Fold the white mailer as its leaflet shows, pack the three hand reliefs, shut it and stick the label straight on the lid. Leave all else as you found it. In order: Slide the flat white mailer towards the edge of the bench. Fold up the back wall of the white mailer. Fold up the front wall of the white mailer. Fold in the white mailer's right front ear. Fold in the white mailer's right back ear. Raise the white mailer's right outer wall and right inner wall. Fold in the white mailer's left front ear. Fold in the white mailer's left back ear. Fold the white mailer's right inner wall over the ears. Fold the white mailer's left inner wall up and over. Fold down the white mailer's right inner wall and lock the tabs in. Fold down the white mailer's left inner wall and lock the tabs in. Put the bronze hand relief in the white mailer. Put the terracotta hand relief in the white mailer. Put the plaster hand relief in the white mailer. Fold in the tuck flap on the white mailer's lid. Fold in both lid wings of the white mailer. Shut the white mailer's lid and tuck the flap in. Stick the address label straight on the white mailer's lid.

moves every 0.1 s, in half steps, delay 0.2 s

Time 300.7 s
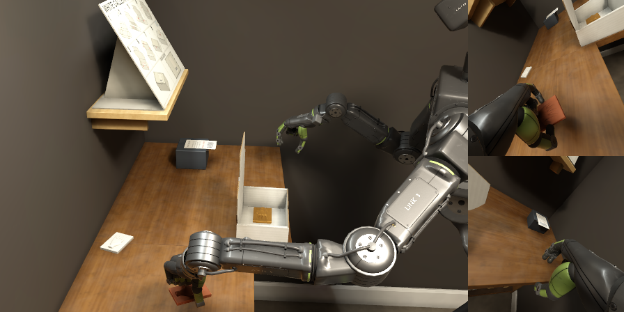C525 R553668635482598510415479549051t515514624i524579625m506579626r490541566l478539560e650661621 L486683466498600503546504411032t516485609i516421610m506455564r490457557l478459551e568633427

L590466546500478500500
L601464560500474500500
L601464571502474500500
L596466578502474500500
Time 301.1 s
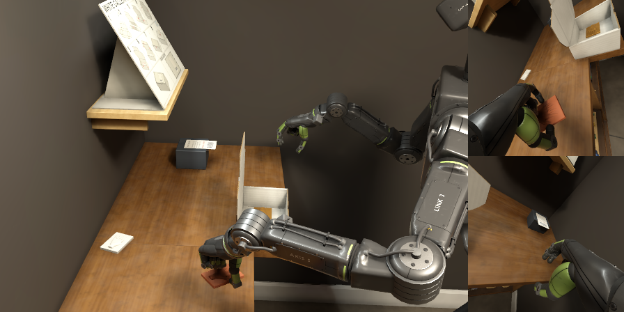C525 R553668635482598510415479549051t515514624i524579625m506579626r490541566l478539560e650661621 L505676475497600502560504420032t516485609i516421610m506455564r490457557l478459551e581624412

L587472584502472498500
L571476585502470498500
L554484589502470500500
L539488596500470500500
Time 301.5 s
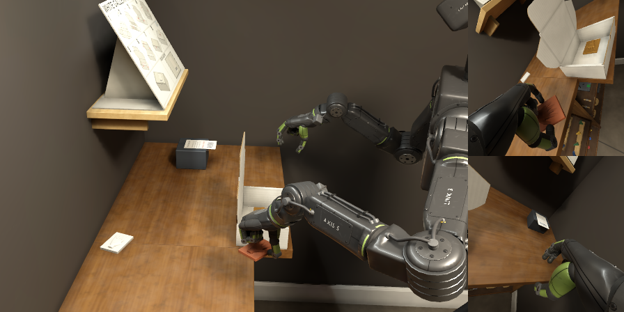C525 R553668635482598510415479549051t515514624i524579625m506579626r490541566l478539560e650661621 L524671493497600502575504434032t516485609i516421610m506455564r490457557l478459551e583625411

L525492607500470498500
L515496619500468500500
L510500635500466500500
L508500643500466500500
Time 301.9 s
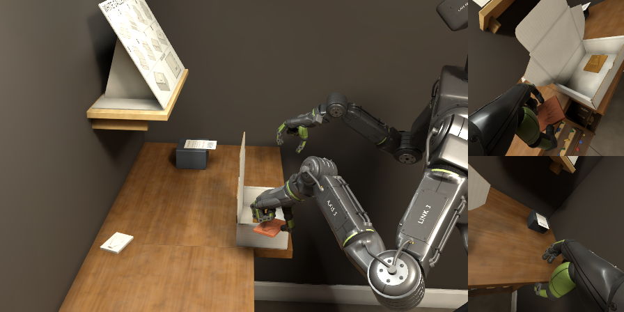C525 R553668635482598511415479549051t515514624i524579625m506579626r490541566l478539560e650661621 L529670517496600502588504453032t516485609i516421610m506455564r490457557l478459551e574648436

L505500632498470500500
L501506602498476500500
L496524558500486500500
L490550521
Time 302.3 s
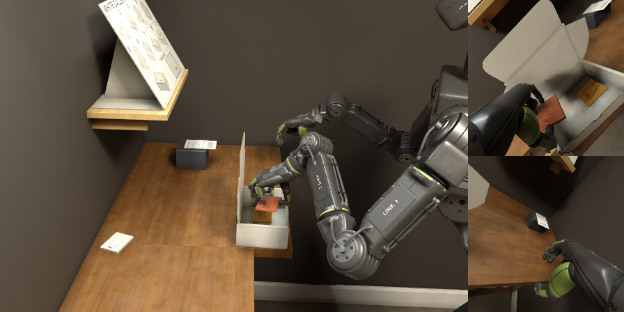C525 R553668635482598510415479549051t515514624i524579625m506579626r490541566l478539560e650661621 L529671545496600500597504475032t516485609i516421610m506455564r490457557l478459551e568657470

L486590501
L485614497
L489592498
L493560497
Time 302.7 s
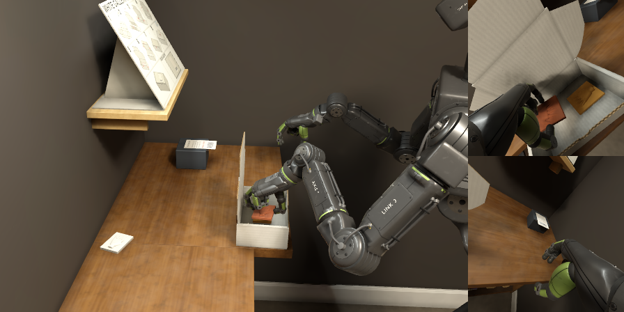C525 R553668635482598510415479549051t515514624i524579625m506579626r490541566l478539560e650661621 L526688548496600500597504477032t516485609i516421610m506455564r490457557l478459551e573661471

L498532498
L500518498
hold
hold
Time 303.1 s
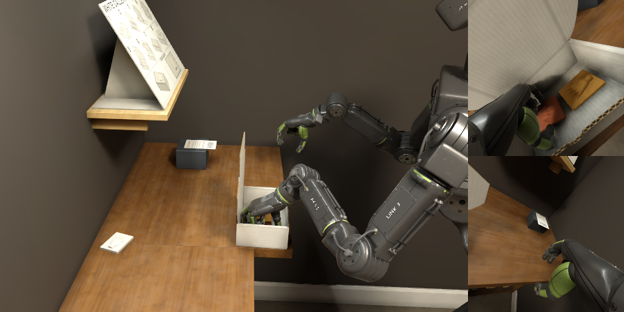C525 R553668635482598510415479549051t515514624i524579625m506579626r490541566l478539560e650661621 L525698548496600500597504477032t516485609i516421610m506455564r490457557l478459551e575663470

hold
hold
L501498496
L501500494
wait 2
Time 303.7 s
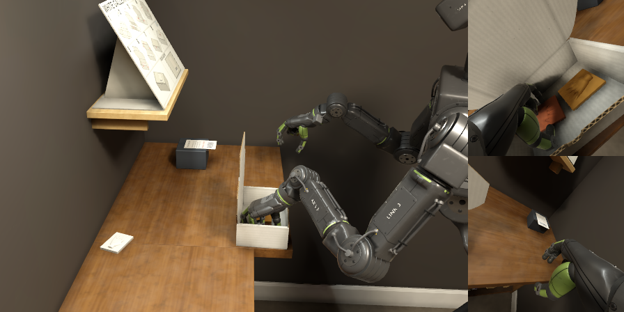C525 R553668635482598510415479549051t515514624i524579625m506579626r490541566l478539560e650661621 L525698548496600501597504477032t516485609i516421610m506455564r490457557l478459551e576663469

Li502519493m500500499r499500499
L502496498t501491499i501509498e494496499
L502494498t500500501i500500501m500500501r501500500e494496499
L502492500t499503504i500498504m500500501r501500501e496498501
L502490500t499504506i500497506
